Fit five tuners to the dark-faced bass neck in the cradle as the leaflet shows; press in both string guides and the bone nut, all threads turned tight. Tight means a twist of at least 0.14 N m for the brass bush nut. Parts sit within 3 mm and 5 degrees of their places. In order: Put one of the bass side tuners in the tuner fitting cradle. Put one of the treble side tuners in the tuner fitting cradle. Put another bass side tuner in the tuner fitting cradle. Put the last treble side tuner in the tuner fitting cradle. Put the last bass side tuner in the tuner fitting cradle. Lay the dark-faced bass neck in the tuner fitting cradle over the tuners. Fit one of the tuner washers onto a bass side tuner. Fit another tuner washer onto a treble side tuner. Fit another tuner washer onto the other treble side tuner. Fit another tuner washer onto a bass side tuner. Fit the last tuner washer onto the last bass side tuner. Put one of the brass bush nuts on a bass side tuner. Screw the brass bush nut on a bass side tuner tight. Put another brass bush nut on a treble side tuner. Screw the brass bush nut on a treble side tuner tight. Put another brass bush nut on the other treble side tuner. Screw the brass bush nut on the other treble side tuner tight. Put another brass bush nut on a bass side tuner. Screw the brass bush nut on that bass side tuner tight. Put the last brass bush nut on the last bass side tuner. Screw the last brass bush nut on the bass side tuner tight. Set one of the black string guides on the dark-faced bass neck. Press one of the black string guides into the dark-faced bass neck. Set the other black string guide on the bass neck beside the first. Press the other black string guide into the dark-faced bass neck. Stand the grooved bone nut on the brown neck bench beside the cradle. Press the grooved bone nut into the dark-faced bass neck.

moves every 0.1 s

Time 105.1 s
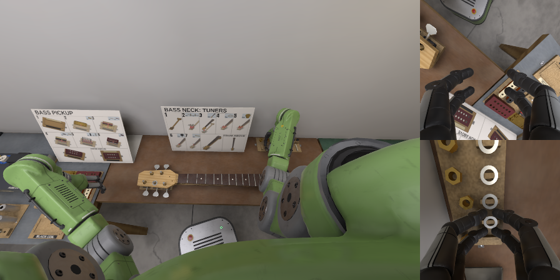C557 R583686362500600500498500400005t519490646i518511646m482509646r482489646e554627290 L374658288500600500422500437055t519536647i518464647m482464647r482535647e432613241 E484557

Rt500504500i500496500m500496500r500504500
R500500499t500504500i500496500m500496500r500504500
Rt500504500i500496500r500504500
Rt499500500i500499500m500499500r500501500
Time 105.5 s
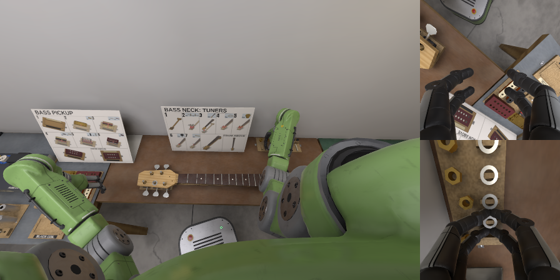C557 R583686362500600500498500400000t519494647i518508647m482506647r482492647e554627290 L374658288500600500422500437055t519536647i518464647m482464647r482535647e432613241 E484557

Rt500502499i500497499m500497499r500503499
Rm500496499
hold
Rr500503499
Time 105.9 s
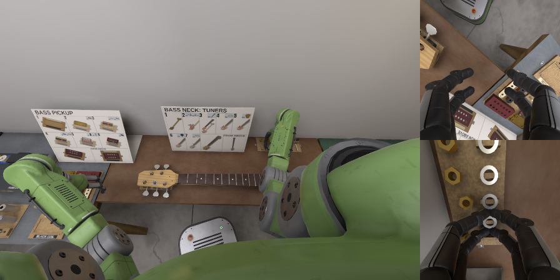C557 R583686362500600500498500400000t519493646i518507647m482506647r482492647e554627290 L374658288500600500422500437055t519536647i518464647m482464647r482535647e432613241 E484557

R500498499
R500489499
R499478498
R495473497
